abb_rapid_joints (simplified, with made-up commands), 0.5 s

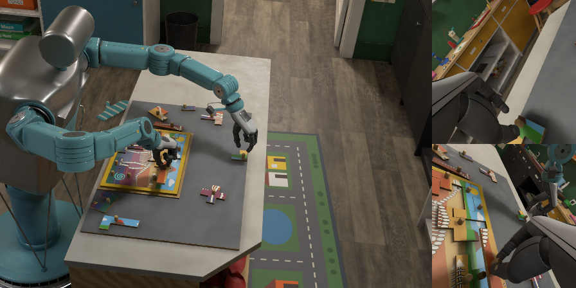R joints 141 44 -123 126 74 -39 45, 525 -108 85, 1 0 -100, 71 70 1, 0, tips 15 36 125, 16 59 126, 7 43 69. L joints 109 10 -87 45 82 -54 8, 774 59 65, 0 0 -100, -87 49 0, 14, tips 15 -27 124, 15 -67 126, 7 -44 74. Torso joints 95. Base. Camera 766 -1509 1271, -5 79 -61, 99 10 6
T_ROB_R: MoveAbsJ [141.1,44.4,-123.3,125.5,74.0,-38.8,44.8], v10, fine, tool0;
T_ROB_R: g_MoveTo 0.3;
T_ROB_R: Set_thumb [15.3,35.7,124.9];
T_ROB_R: Set_index [15.8,58.6,126.0];
T_ROB_R: Set_middle [6.6,43.4,68.5];
T_ROB_L: MoveAbsJ [108.5,9.6,-86.7,45.4,81.9,-53.9,8.1], v10, fine, tool0;
T_ROB_L: g_MoveTo 13.6;
T_ROB_L: Set_thumb [14.8,-26.7,124.3];
T_ROB_L: Set_index [15.0,-66.7,125.5];
T_ROB_L: Set_middle [6.6,-44.0,74.0];
Set_torso [94.6];
Set_base [0.0,0.0,0.0];

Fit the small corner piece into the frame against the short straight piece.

T_ROB_R: MoveAbsJ [136.7,43.7,-122.3,137.9,56.7,-44.7,64.2], v150, fine, tool0;
T_ROB_R: g_MoveTo 0.6;
T_ROB_R: Set_thumb [15.3,42.1,122.7];
T_ROB_R: Set_index [16.7,53.0,124.4];
T_ROB_R: Set_middle [6.5,43.3,68.3];
T_ROB_L: MoveAbsJ [107.4,8.8,-87.0,43.9,80.9,-52.6,8.4], v30, fine, tool0;
T_ROB_L: g_MoveTo 14.0;
T_ROB_L: Set_thumb [14.8,-26.9,124.3];
T_ROB_L: Set_index [14.9,-66.1,125.5];
T_ROB_L: Set_middle [6.1,-44.1,73.7];
Set_base [-0.1,0.0,0.0];
